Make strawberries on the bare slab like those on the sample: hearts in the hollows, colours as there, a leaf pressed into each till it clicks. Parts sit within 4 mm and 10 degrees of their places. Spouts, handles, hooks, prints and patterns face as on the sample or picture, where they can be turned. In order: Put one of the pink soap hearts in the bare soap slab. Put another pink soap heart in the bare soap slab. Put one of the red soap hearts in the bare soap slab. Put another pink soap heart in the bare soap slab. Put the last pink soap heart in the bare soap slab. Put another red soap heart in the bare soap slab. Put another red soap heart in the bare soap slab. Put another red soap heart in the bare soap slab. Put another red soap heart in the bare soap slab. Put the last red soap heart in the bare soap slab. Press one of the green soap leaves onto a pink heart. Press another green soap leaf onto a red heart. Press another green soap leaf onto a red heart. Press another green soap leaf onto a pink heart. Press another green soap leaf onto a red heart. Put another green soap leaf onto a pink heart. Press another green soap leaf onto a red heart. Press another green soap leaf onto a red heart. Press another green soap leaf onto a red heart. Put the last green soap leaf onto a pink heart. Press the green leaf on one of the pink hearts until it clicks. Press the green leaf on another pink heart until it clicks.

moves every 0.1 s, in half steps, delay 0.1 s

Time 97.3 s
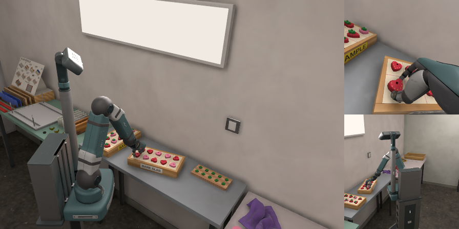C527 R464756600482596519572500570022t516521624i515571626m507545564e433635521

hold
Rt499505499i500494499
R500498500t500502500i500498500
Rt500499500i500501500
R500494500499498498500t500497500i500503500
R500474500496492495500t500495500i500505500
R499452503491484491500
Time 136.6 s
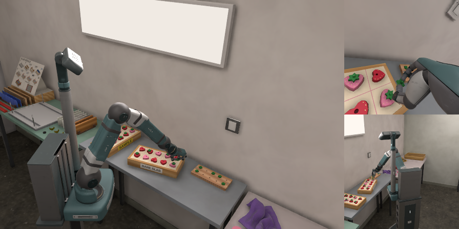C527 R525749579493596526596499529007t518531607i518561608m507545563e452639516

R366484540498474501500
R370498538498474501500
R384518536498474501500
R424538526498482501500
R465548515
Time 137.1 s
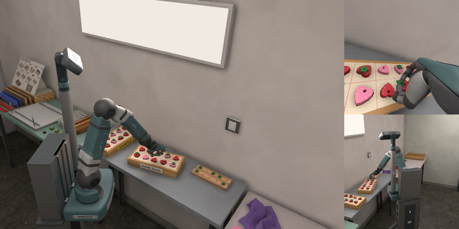C527 R493749587488597522587499550007t518531607i518561608m507545563e438633513

R488536508
R495516504
hold
hold
hold
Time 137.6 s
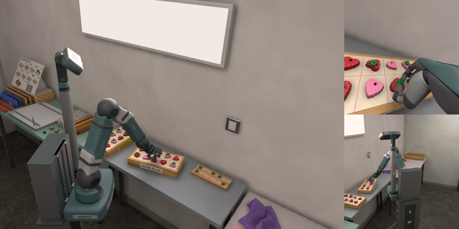C527 R491755588487597522586500551007t518531607i518561608m507545563e440635517

R502504499
R502508499
R502512499
R502510499
R499506498
hold
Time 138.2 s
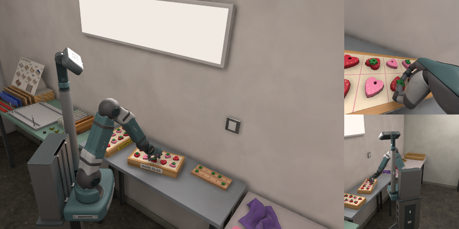C527 R491757588487597522586500551007t518531607i518561608m507545563e441636519

hold
hold
R500504500t500513493i503487492
R500508500t500516491i503484490
R500510500
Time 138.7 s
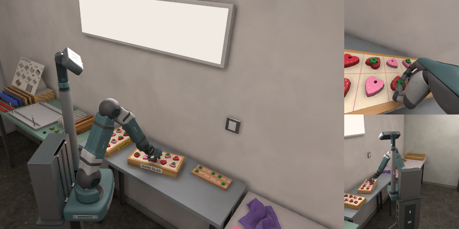C527 R491758588487597522586500551007t518531607i519561608m507545563e441636519

R500514500t501517490i502483490
Rt503517491
R500512500
hold
hold
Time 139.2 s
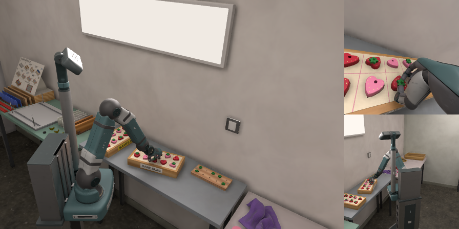C527 R491758588488597523586499552006t515532606i518561608m507545563e442637520

R499506498t502509496i501491496
R499502498499502503500t500500501i500499500
Rt500497501i500502500
Rt499495500i500504500
R500502500t499495501i500505500
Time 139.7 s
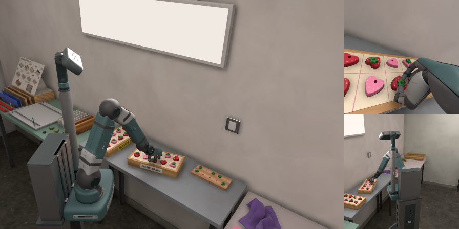C527 R491758588487597522586499551008t515531607i518562608m507545563e442637520

R500498500
R500488500t500499499
R500474500i500502500m500500502
R506452499500502500500t502501499m500499505
R521436497501506502500t502500500i499501500m500500506
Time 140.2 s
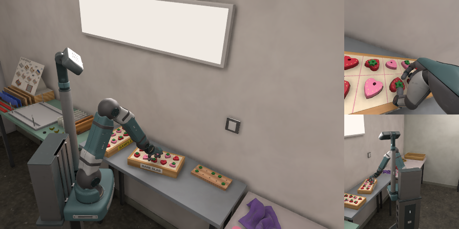C527 R492755588487597522586500551014t514527606i518567608m507545564e441636518

R559454489504518503500i499500500m500500506
R597482485508528503500t501500500m500500506
R618506481509532505500t501500500
R621514480508532503500m499499503
R620518478510530502500
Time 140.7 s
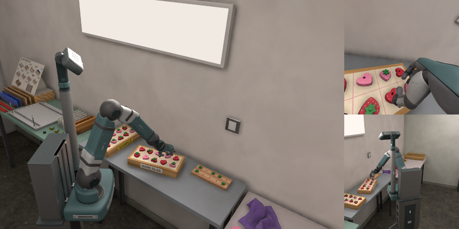C527 R512748585489595530595501532014t517527606i517567608m507544573e443636515

R622520477512530501500
R621522475511528499500m500500501
R619524476511528499500
R618530477511526499500
R613538477511524499500
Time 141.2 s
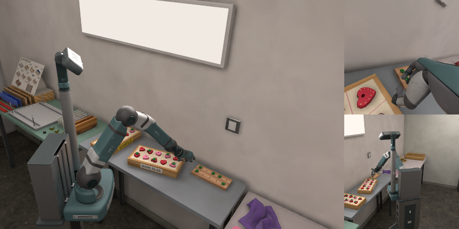C527 R543753581497591540600501507014t517527606i517567608m506543574e460645520

R588556480510518497500
R558568486508512498500
R530562492504506498500
R511544495
R503522496
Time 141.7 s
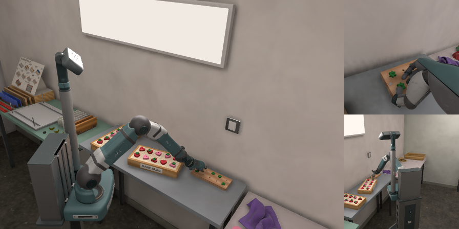C527 R560767578502589546600500495014t517527606i517567608m506543574e475658523

hold
R499502498
hold
Rt501505500i501495500
hold
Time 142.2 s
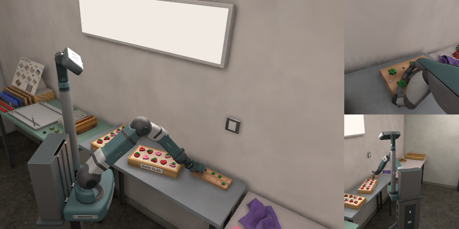C527 R560769578503589546600500495013t517527606i517567608m506543574e477660523

R499502498i501495500
Ri500495500
Ri500497500
Rt499500499i500497498m500500499
Rt500504497i501495496m500500497
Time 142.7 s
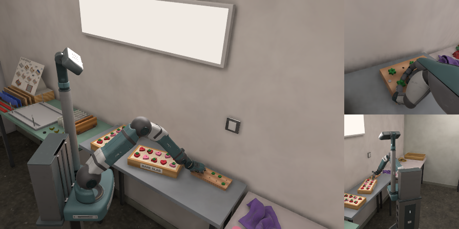C527 R560769578503589546600500495007t518531607i518562609m506543574e477660523

Rt500507496i501492495
R500496500m500500497
R496472502t501508497i502490496m500500497
R486446507m500500497
R451432523502494499500m500500497
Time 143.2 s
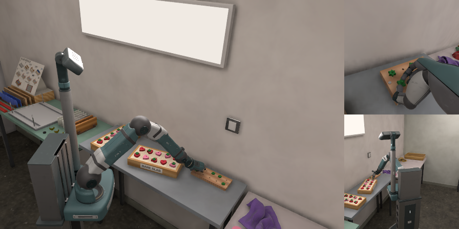C527 R560765578502589546600500495007t518531606i518562608m506544570e476659523

R417436540503488501500
R396450552503486501500t500508496m500500497
R387466556504484500500
R382478559504482500500m500500497
R379482562503480501500
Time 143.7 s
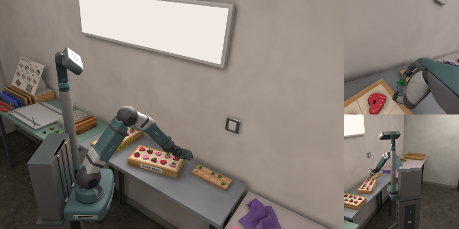C527 R536752589498587549600499506007t518531607i518561609m506544566e461646522

R379482562504480503500m500501498
R379484562504480503500
R383494561505478502500
R392508556505480502500
R421526540504486503500
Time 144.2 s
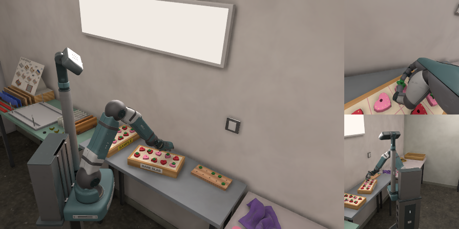C527 R506749604488586550597499525007t517531607i518561609m506545564e447640523

R456536523501492502500
R481528511
R494514505
R496504502
hold
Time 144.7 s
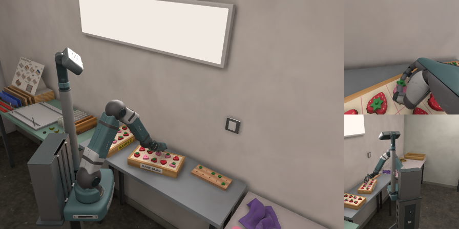C527 R497755608484585550596500530007t517531607i518561609m506545564e446642528

hold
hold
R500504500
R501508502
R501510502
R500510500
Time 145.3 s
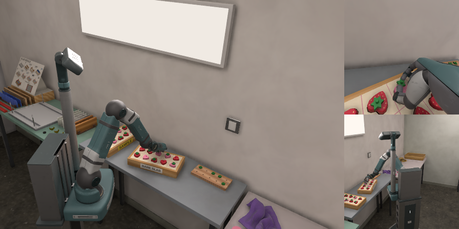C527 R497756608484585550596500530007t517531607i518561609m506545564e447642529

R499506498
hold
R500500500
hold
R500500500502500499500t501510495i502489494
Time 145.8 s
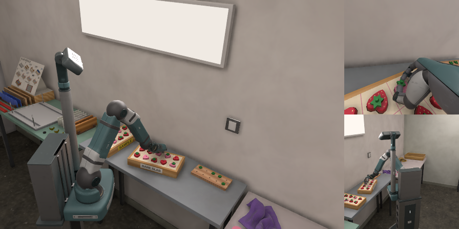C527 R497757608484585550596500530007t517531607i518561609m506545564e447643530

R500500500510506502500t502515492i503484490
R499500498520514504500t502516492
R499502498525516506500t502517491i503482489
R500502500525516506500m500501499
R500502500518510505500
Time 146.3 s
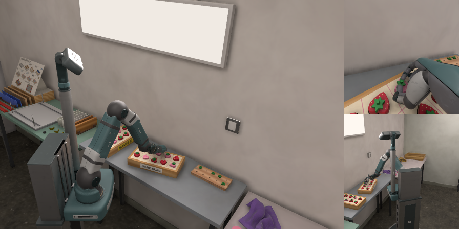C527 R497757609487578561598500522007t517531607i519561609m506545564e448644530

Rt502514492i501486492
Rt502513493i501487493
hold
hold
R500502500
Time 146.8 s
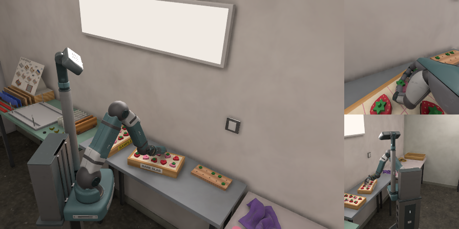C527 R497757609488573567598500517007t518531607i518561608m506546563e449644531

R500504500
R500508500
R500512500
R500512500t501515492i503486493
Rt501516491i503485492
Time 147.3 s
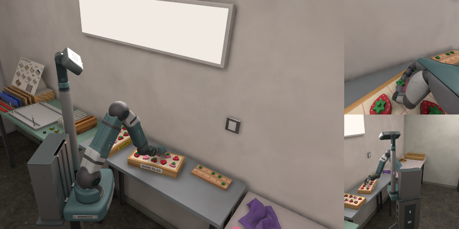C527 R497758609488573568598499517007t519531607i518560608m506546563e449645532

Rt501518490i503483491
hold
Rt500514493i501487493
R498506501t500505498i501495499
R498502501t501499500i501501501
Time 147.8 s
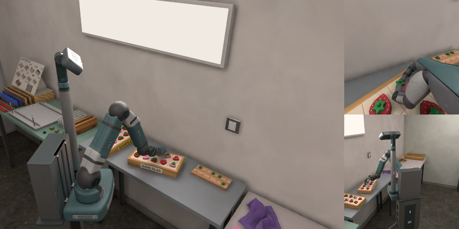C527 R497758609489573568598499517007t519531607i518560608m506546563e449645532

Rt500496501i500504500
Rt500494501i501506500
R500500500t499494500i500508500m500499505
R500496500t497495499i499507500m500498507
R500488500t496497499i498503500m500498507
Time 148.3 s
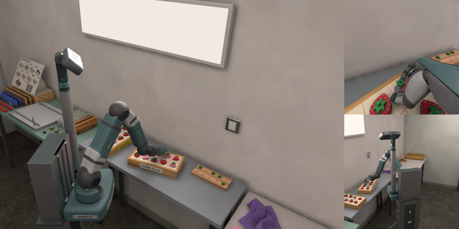C527 R497758609488573567598500517015t520526608i520566608m506545563e449645532

R502476499t498501499i498499500m500499507
R507452497495498498500t500502500
R518436496485494496500t500503500
R545454487468488493500
R574486478453480489500m500500501
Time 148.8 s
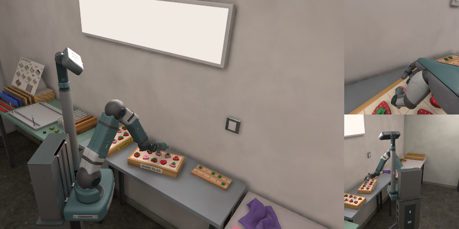C527 R499749608488576564598499519015t517525607i517568608m506543573e445640526

R598508473447472486500
R609520468449468482500
R614526465455466480500
R618528464459464480500
R620530463463462478500
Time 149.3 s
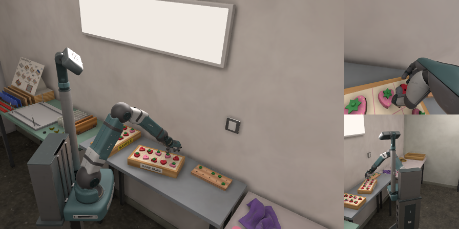C527 R520750601489596526592500540014t517527607i517567608m506543574e455645526

R619530461466462476500
R617530462469462473500
R615532463471462472500
R604536468473464471500
R588542471478468473500
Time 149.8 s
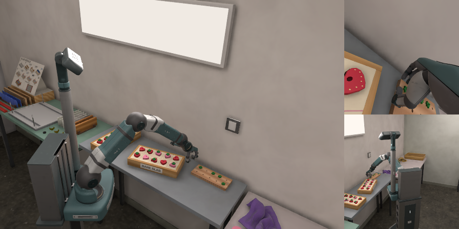C527 R552759591507599492572500569014t517527607i517568608m506543574e472659529

R551540482487480482500
R521536492
R504520498
hold
hold
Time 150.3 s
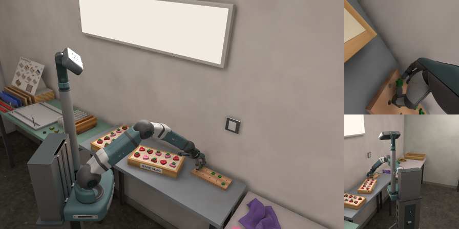C527 R568768586524595482558501581014t517527607i517567608m506543574e479668531

hold
R500502500t501504500i501495500
R500504500
Ri501494500
Rt500503500i500495500
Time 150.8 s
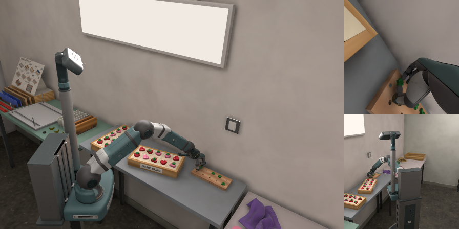C527 R568769586525595482558500581009t517530607i518564608m506543574e479668531

Ri500495500
Rt500499499i500498499
Rt500503497i501495497m500500498
R499498498t501507496i502493495m500500497
R497474499m500500497
R493446503i501491497m500500497
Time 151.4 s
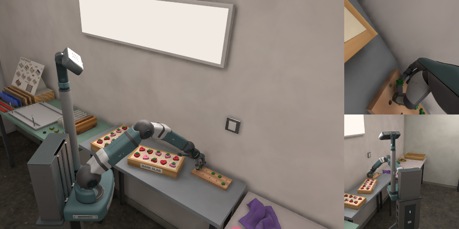C527 R568769586525595482558500581008t518530607i518562608m506543572e479668531

R468424511502498499500t500504498i500494498m500500497
R438418519501494502500t500503498i500495498m500500497
R412432529502492504500t500504498i501494497m500500497
R395456535503490505500m500500497
R385478537503488505500t500505497i502493496m500500497
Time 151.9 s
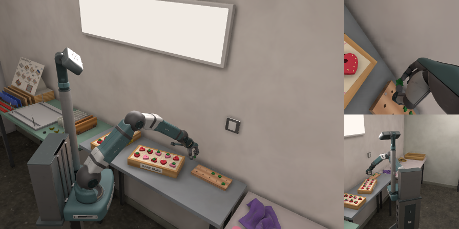C527 R553750591524596485554499584007t518530607i518562609m506543567e469655528

R381488539503488505500t500506497i502492496m500500497
R379496540503486505500t500507496i502491495
R380500542503486505500t499508496i501490495m500501498
R378502543501484506500
R378502541501484506500
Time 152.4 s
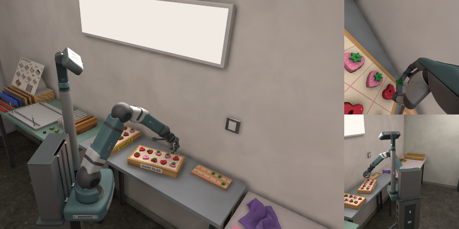C527 R522748601522597490544499590007t518530607i518562609m506544564e453644527

R378500541501484506500m500501499
R378500543503482505500
R378502543503482505500
R378502541501482506500
R382506541501482506500
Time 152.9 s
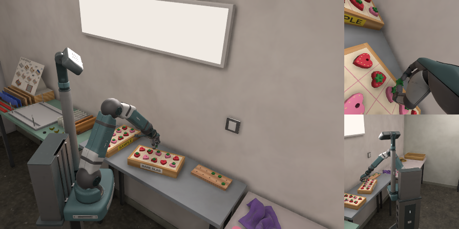C527 R494749610520598494530500595008t518531607i518562609m506545563e441640528

R391514537500482504500
R422526526502488504500
R455532517501494502500
R479524508t500506497i502491495
R491512504t499504498i501493497
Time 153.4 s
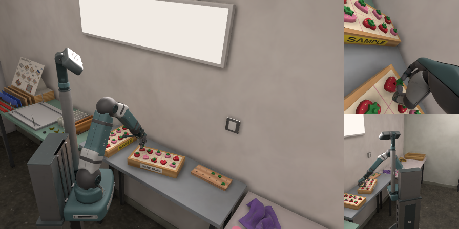C527 R471754618517598497518500598008t518531607i518562609m506545563e435640531

R496504500500500500500t499503498i501494497
hold
Rm500500501
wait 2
R503498501
R504498500
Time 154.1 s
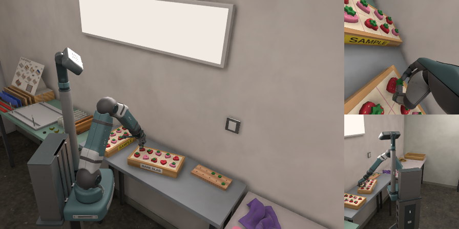C527 R470755618517598497517500598008t518530607i518562609m506545563e435641532

R504500500
R502504499
R500508500
R500510500
R500506500
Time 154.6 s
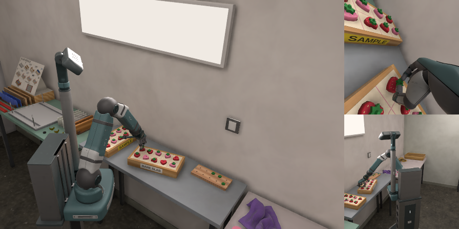C527 R471756618517598497518500598008t518530607i518562609m506545563e436641533

hold
hold
R500500500500506504500t499505497i502492495
R500502500503512510500t499506497i502491495
R502500499503516510500
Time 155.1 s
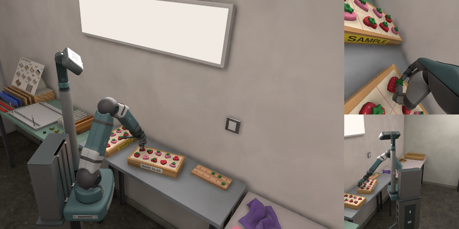C527 R471756618515599497520500598008t518530607i518562609m506545563e436641533

R501500497503514510500m500500499
Rt499507496i501490494
R500500500501502502500
Rt499508496i502490494
hold
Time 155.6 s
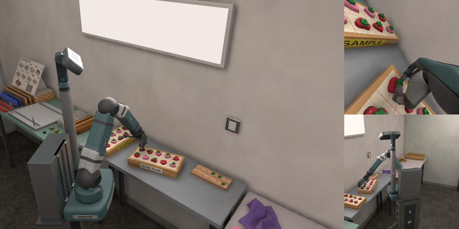C527 R471757618509600497528500596008t518530607i518562608m506545563e436641533

hold
R499504498
R499510498i502489494
R500514500
R500516500t500509495i503488493
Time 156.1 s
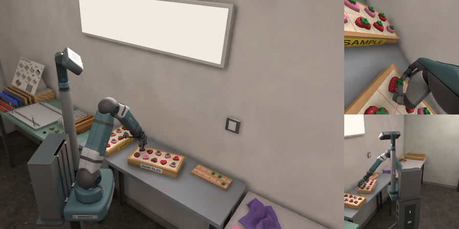C527 R471757618509600498528500596008t517530607i518562608m506545563e437642534

Rt500511495i503487493
Rt500513494i503485492
Rt500514493i502484491
Rt500516492i502483490
hold
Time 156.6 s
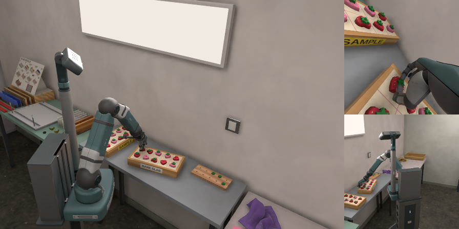C527 R471758618509600498528499596007t517531607i520560607m506545563e437642535

R501508497t501508496i502491496
R502502499t501500500i502499500
R502500499t501497500i502502500
Rt500495501i501504500
Rt500496501
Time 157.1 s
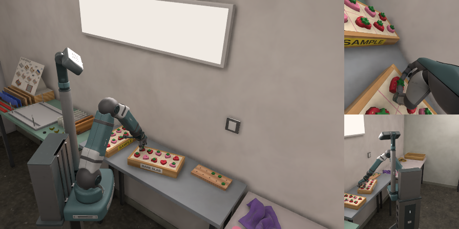C527 R470758618509600497528500596009t517529607i520561607m506545563e437642534

R502498499t500498500
R502492499
R502484499i500501500m500500501
R514468491500504500500t501501499i499501500m500499505
R537452480500508500500t500501500i498501500m500498507
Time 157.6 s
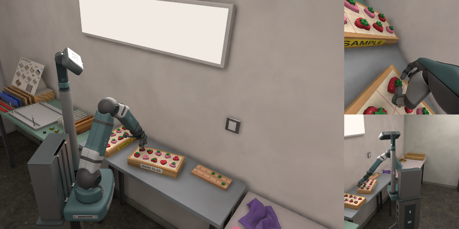C527 R471756618509600497528500596013t517527607i520565608m506545563e436641533

R567454464499512498500i498501500m500498508
R595476448498516496500m500500506
R615498438497520495500m500500505
R622504435497522495500m500501503
R623506432497522495500
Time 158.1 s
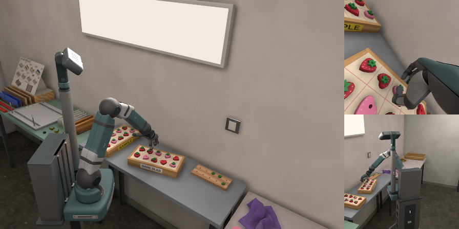C527 R493749606511599495542500591012t517528607i518566608m506543573e440638526

R623506432497522495500
R626508433497520495500
R625508432497520495500
R625508432497518495500
R625506432497518495500
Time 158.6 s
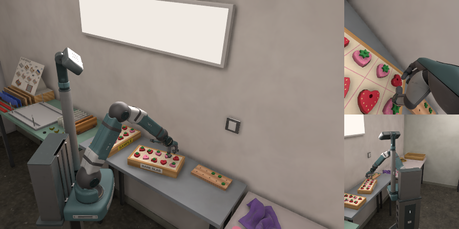C527 R521750591513599491557500582012t517528607i518566608m506544574e451642523

R623508432496518495500
R622508431496516495500
R623508432497516495500
R623508432497514495500
R623508432496512495500
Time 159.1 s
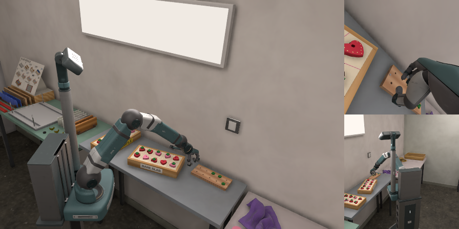C527 R553752574515598486569500572012t517528607i518566608m506544574e466649521

R622506431496512495500
R620510431497512495500
R619518434497510495500
R609534441496508495500
R591556450496506495500
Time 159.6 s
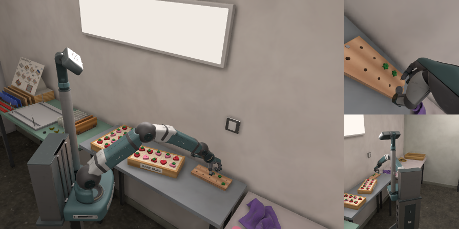C527 R588756555516597480577501564012t517528607i518566608m506544574e483664517

R561564466498504496500
R528556484
R507536497
R499516498
hold
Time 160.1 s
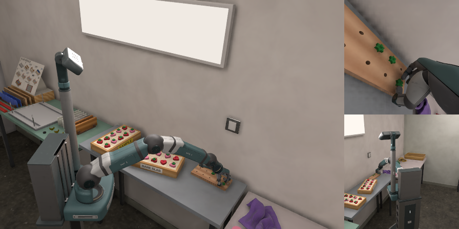C527 R598768549517596478579500561012t517528607i518566608m506544574e493679516

R500500500
hold
Rt501505499i500495500
R500502500
R501504502i500495500
Rt500501500
R500502500t500501499i501497498m500500499
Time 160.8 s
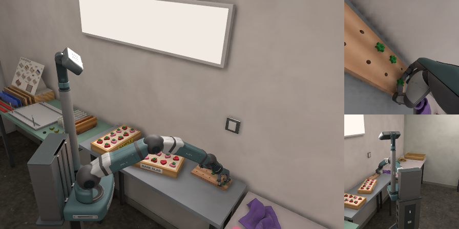C527 R598769549517596478579500562007t518531606i518563608m506544574e493680516

Rt500504498i501495497m500500497
hold
Rt500502499i500497499m500500497
R495490503m500500497
R485470510m500500497
